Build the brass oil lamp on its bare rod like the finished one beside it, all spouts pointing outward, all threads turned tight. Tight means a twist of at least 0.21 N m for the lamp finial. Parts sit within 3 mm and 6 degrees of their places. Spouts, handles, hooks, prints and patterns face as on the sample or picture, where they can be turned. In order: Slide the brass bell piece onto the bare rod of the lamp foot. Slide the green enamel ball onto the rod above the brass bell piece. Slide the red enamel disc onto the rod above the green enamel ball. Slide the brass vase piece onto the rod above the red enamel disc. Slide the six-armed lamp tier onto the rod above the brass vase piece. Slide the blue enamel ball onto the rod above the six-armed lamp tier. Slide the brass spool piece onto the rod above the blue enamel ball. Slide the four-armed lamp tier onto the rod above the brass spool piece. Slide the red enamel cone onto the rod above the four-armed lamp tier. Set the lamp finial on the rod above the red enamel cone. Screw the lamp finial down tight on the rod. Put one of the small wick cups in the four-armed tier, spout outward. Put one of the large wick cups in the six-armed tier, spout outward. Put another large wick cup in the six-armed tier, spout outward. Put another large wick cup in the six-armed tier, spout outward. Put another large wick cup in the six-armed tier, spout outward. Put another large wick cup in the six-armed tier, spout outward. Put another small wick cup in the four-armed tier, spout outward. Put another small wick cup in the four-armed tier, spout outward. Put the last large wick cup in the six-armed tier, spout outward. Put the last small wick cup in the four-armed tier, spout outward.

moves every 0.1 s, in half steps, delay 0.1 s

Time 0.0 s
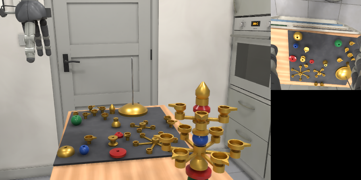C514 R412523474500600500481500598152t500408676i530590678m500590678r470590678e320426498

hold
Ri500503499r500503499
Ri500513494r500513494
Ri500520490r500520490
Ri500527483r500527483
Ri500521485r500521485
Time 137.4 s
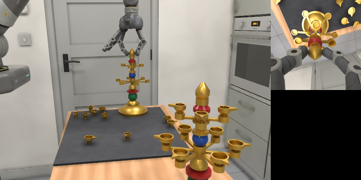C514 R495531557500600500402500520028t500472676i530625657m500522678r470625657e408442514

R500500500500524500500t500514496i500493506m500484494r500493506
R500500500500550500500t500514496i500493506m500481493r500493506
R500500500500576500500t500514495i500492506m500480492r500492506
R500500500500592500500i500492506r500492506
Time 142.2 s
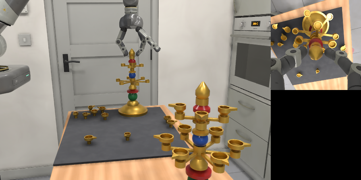C514 R495531557501600500600499505035t500470676i530625657m500528678r470625657e403439528

R500500500500400500500
R500500500499400502500
R498500499499400502500
R500500500500400500500
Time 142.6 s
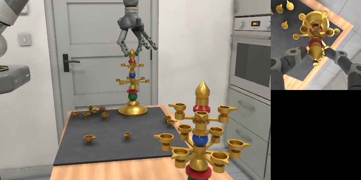C514 R495531557500600500574500567035t500470676i530625657m500528678r470625657e404440525

R500500500500400500500
R498500499500400500500
R500500500500400500500
R501498498500400500500
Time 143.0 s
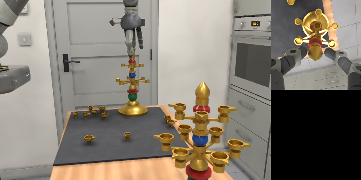C514 R495531557500600500496500600035t500470676i530625657m500528678r470625657e406440520

R500500500500400500500
R500500500500400500500
R500500500500400500500
R500500500500400500500t500502500m500499500
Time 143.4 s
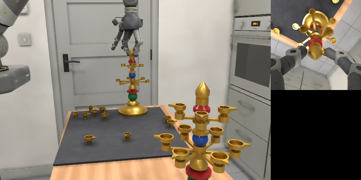C514 R495531557500600500427500569035t500470676i530625657m500528678r470625657e407441516

R498500499500410500500t500505500m500495500
R499500497500428500500t500505500
R500500500500456500500t500505500m500495500
R499500502500484500500t500500499m500495500
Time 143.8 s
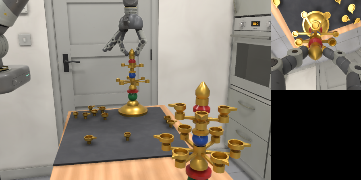C514 R495531557500600500402500521027t500473676i530625657m500524678r470625657e408442514

Rt500501500m500499500
Rt500507498i500499501m500492497r500497502
Rt500513496i500495504m500485494r500493506
R500500500500520500500t500515495i500491508m500481493r500493506
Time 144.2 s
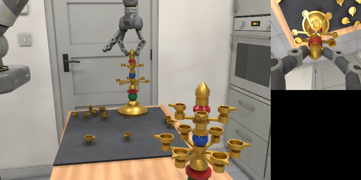C514 R495531557500600500402500520024t500474676i530623659m500522678r470622659e408442513

R500500500500546500500r500492506
R500500500500570500500t500514495i500492506m500481493r500492506
R500500500500590500500i500492506r500492506
R500500500500598500500i500492505r500492505
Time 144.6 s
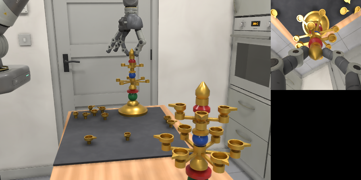C514 R495532557500600500424500565023t500475676i530613667m500522677r470612667e407441516

R499500502500600500500i500493505r500492505
R500500500500600500500i500495503r500492505
R500500500500602500500i500496502r500492505
R500500500500602500500i500499500r500492504
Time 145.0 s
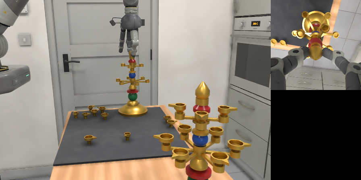C514 R495532557500600500492500600023t500475676i530605672m500522677r470602673e406440520

R500500500500600500500i500497501r500495502
R500500500500600500500i500495502r500497501
R500500500500600500500i500494503r500497501
R500500500500600500500i500494503
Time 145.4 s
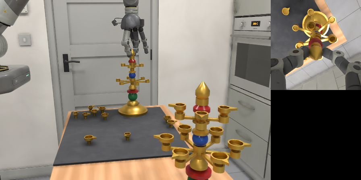C514 R495532557500600500556500583023t500475676i530601674m500522677r470597675e405440523

R500500500500600500500
R500500500500600500500
R498500499500600500500
R498500499500600500500
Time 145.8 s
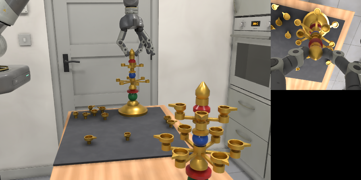C514 R495532557500600500599500510023t500475676i530596676m500522677r470595676e403440528

R498500499500602500500
R498500499500600500500
R498500499500600500500
R498500499500602500500
